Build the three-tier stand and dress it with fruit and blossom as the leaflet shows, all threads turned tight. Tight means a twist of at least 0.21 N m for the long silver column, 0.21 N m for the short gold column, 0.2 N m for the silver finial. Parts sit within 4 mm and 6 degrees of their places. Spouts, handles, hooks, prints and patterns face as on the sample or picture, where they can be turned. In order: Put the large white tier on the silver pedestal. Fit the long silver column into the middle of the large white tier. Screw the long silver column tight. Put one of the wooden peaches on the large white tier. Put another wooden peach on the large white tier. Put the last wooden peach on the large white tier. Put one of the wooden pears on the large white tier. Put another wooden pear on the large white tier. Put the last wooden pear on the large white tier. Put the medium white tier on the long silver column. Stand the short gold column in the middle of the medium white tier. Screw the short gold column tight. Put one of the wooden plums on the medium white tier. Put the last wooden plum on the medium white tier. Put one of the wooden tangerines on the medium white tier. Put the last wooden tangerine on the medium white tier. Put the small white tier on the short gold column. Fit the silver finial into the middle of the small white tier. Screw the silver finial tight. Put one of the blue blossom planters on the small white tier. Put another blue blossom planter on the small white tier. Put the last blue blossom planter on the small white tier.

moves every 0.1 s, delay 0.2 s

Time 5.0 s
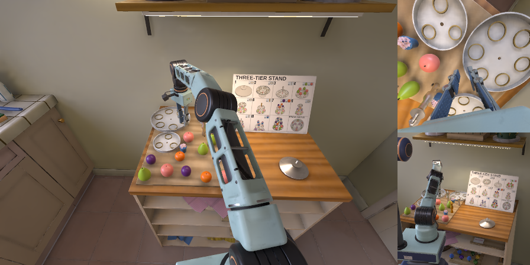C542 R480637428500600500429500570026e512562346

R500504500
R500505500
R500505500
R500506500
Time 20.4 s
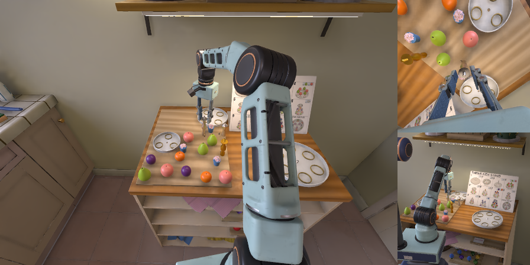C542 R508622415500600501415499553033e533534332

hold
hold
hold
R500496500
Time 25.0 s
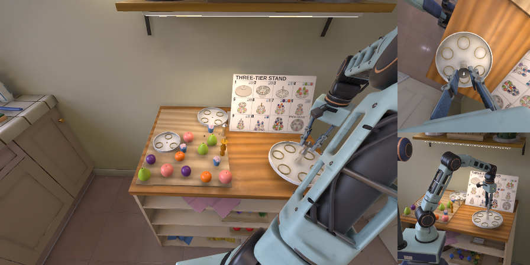C542 R607613362500600500432500574029e562513292

hold
hold
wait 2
R501501499501525501500
R500503499501550501500
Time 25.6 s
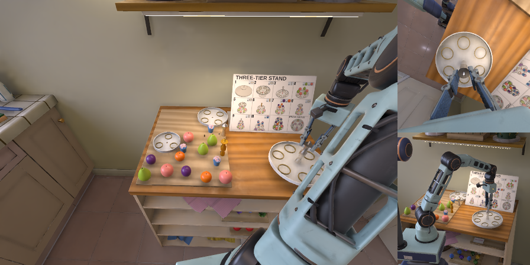C542 R607613362500600500432500574029e562513292

R500503499500561501500
R500503499500561501500
R500503499500561500500
R499503500500562500500
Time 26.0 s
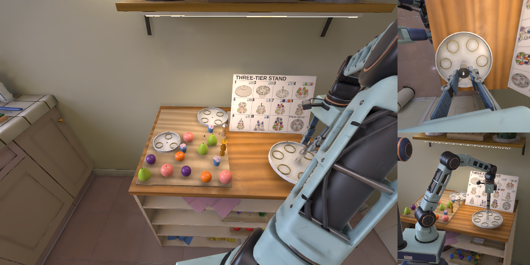C542 R607613362500600500495500600029e560512294

R499503500500561500500
R499503500500561500500
R500503501500561500500
R500503501500561500500
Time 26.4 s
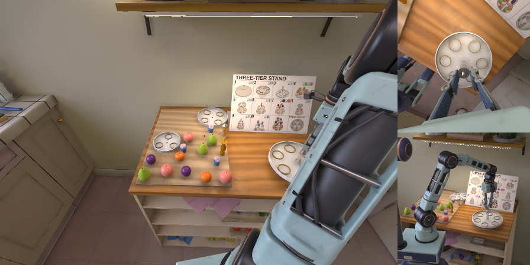C542 R606613362500600501575500566029e557512297

R500503501500561500500
R500503502500561500500
R500503502500561500500
R501503502500561501500
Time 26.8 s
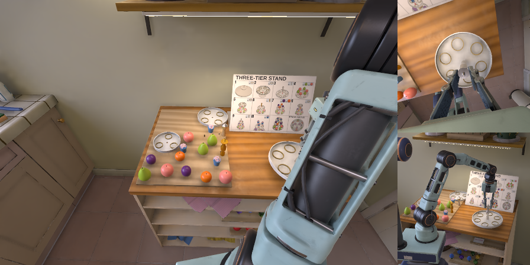C542 R606613362500600501598500482029e553512299

R501503502500560501500
R501503502500561501500
R502503502500562500500
R502503502500560500500
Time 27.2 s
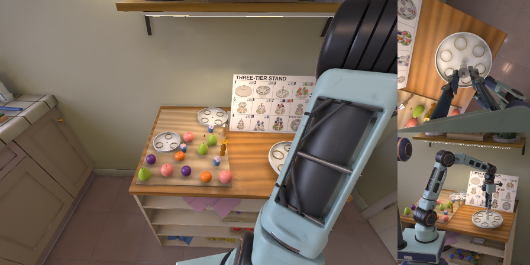C542 R606613362500600501548501412029e550513302

R502503501500560500500
R502503501500561500500
R502503500500562500500
R503503500500561500500
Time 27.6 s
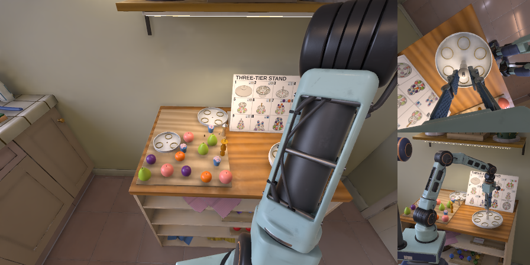C542 R606613362500600501461501408029e546514305

R502503500499562500500
R502503499499561500500
R502503499499561501500
R502502499499557501500
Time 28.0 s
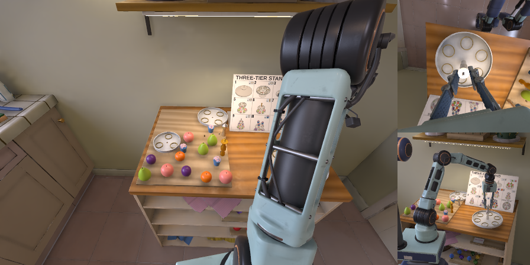C542 R606613362500600501407500463029e542515309

R501502499499539501500
R501501499500517501513
R501501499500506500500
hold
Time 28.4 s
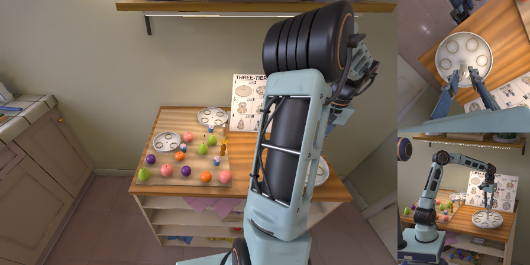C542 R607613362500600501408500539029e538517313

hold
R500500500500496501500
R500499500500476501500
R500499501500453500500
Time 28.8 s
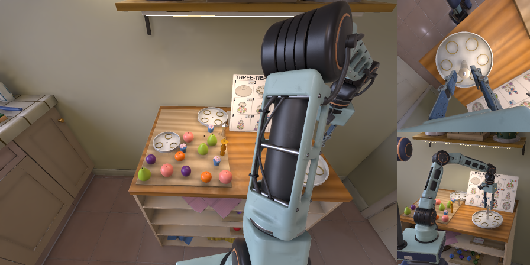C542 R607614362500600501409500541042e538517314

R500499500500443500500
R499499500500441500500
R500499500501441500500
R500500500501442500500
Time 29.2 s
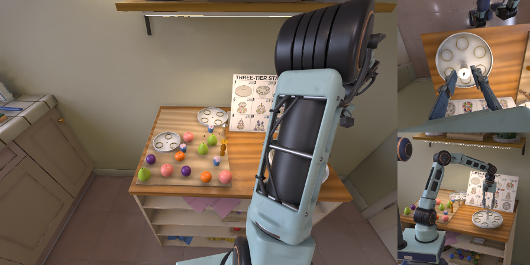C542 R607613362500600500403500475042e541516311

R500500500500441500500
R500500501500441500500
R500500500500442500500
R500500500500442500500
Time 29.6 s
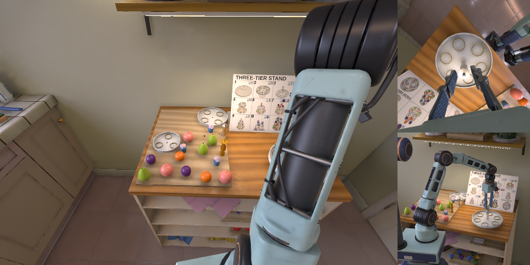C542 R606613362500600501458500409042e545514306

R500500500500441500500
R500500500501441500500
R500500500500440500500
R500500500500441500500
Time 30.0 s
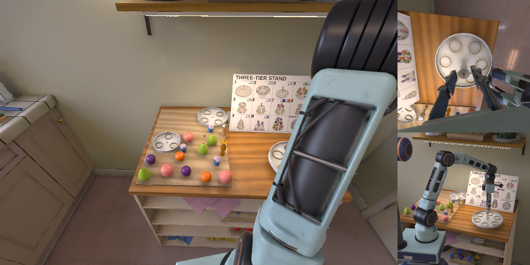C542 R607613362500600501543501409042e549513303

R500501500500441500500
R500500500500442500500
R500500500500442500500
R500500500500441500500
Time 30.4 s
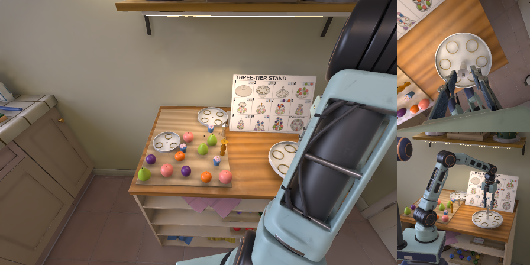C542 R607613362500600501597500475042e552512300

R500500500500441500500
R500500500500441500500
R500500500501441500500
R500500500501442500500
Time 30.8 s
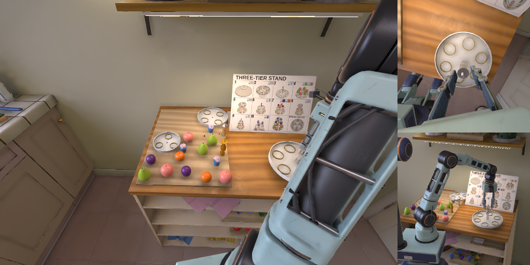C542 R607613362500600500581500559042e555512298

R500500500500442500500
R500500500500441500500
R500500500500441500500
R500500500500444500500
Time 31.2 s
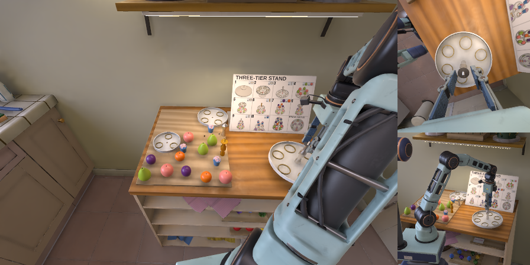C542 R607613362500600501518499598042e558512295

R500500501500456500500
R500500500501472500460
R500500500501487500460
R500500500500495500460
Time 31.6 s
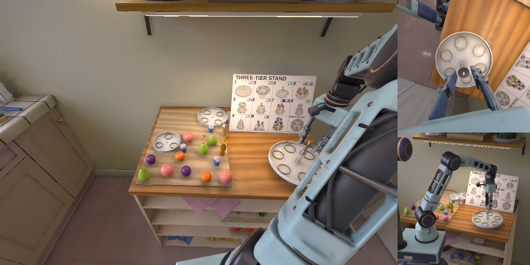C542 R607613362500600500443499582042e561513293

R500500500500499500466
hold
hold
hold
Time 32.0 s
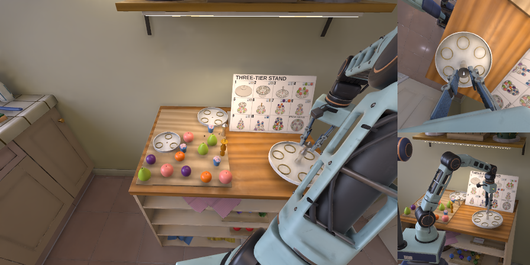C542 R607613362499600501433499574029e562512292

hold
R500502500499526500500
R500504500499551500500
R500504500499560500500
R500504500499561500500
